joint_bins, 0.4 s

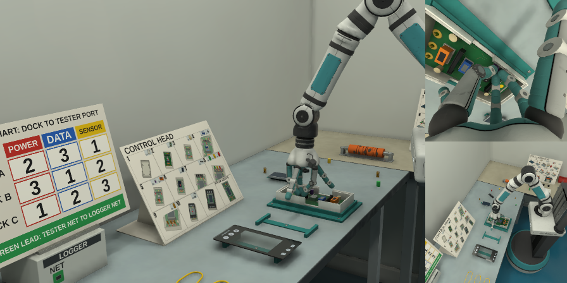R joints 0 30 124 11 25 20, 489 19 55, 2 8 -100, 87 -50 -2, 4, tips 0 -9 147, 111 -36 131, 7 8 147, -7 8 147, -109 -36 133. Torso joints 700. Base. Camera 243 1524 616, 33 -91 -25, -94 -34 -3

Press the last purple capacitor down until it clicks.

127 135 127 126 122 132 0 128 130 128 127 128 129 127 127 127 129 127 127 129 129 129 128 128 128 128
